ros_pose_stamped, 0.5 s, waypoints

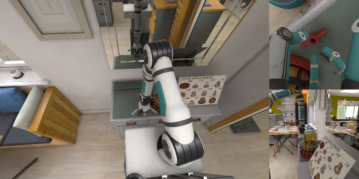R 412 64 61, 0 0 -100, 100 -1 0, 40, tips 0 -30 146, 110 -36 132, 16 22 146, -16 22 146, -113 -36 129. Base. Camera 13 181 1017, 55 -5 -83, -9 -100 0
pose: {position: {x: 0.4115, y: 0.0640, z: 0.0615}, orientation: {x: -0.712, y: -0.702, z: 0.002, w: 0.001}}
gripper: {position: 0.0399}
thumb: {thumb_x: 0.0000, thumb_y: -0.0298, thumb_z: 0.1462}
index: {index_x: 0.1101, index_y: -0.0358, index_z: 0.1317}
middle: {middle_x: 0.0158, middle_y: 0.0221, middle_z: 0.1463}
ring: {ring_x: -0.0156, ring_y: 0.0220, ring_z: 0.1461}
little: {little_x: -0.1132, little_y: -0.0364, little_z: 0.1289}
base: {forward: 0.0000, left: 0.0000, turn_left: 0.000}

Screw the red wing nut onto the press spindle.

pose: {position: {x: 0.4115, y: 0.0607, z: 0.0317}, orientation: {x: -0.713, y: -0.701, z: 0.002, w: 0.000}}
gripper: {position: 0.0173}
thumb: {thumb_x: 0.0000, thumb_y: -0.0166, thumb_z: 0.1468}
index: {index_x: 0.1124, index_y: -0.0368, index_z: 0.1293}
middle: {middle_x: 0.0096, middle_y: 0.0135, middle_z: 0.1471}
ring: {ring_x: -0.0101, ring_y: 0.0134, ring_z: 0.1470}
little: {little_x: -0.1126, little_y: -0.0372, little_z: 0.1294}
base: {forward: 0.0000, left: 0.0001, turn_left: 0.000}
